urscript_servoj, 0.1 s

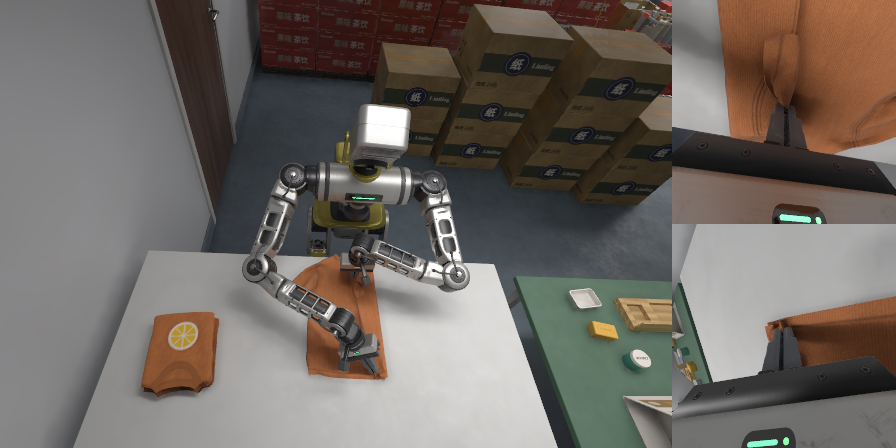R joints 62 20 -74 84 60 -52 68, 544 43 826, 37 53 -76, 0 -82 -57, 2. L joints 70 13 -90 126 74 -97 111, 230 -2 829, -6 0 -100, 0 -100 0, 3. Torso joints 354. Base. Camera 838 -180 1892, -62 9 -78, 2 99 10
servoj([1.0883, 0.3548, -1.2889, 1.4737, 1.0419, -0.9150, 1.1889]) # right
rq_move(250) # right
servoj([1.2189, 0.2344, -1.5702, 2.1908, 1.2968, -1.6847, 1.9372]) # left
rq_move(247) # left
set_torso([0.354])
set_base([0.000, 0.000, 0.0000])

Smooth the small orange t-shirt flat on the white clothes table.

servoj([1.0889, 0.3523, -1.2893, 1.4719, 1.0405, -0.9148, 1.1901]) # right
rq_move(253) # right
servoj([1.2187, 0.2484, -1.5701, 2.2028, 1.2972, -1.6848, 1.9357]) # left
rq_move(254) # left
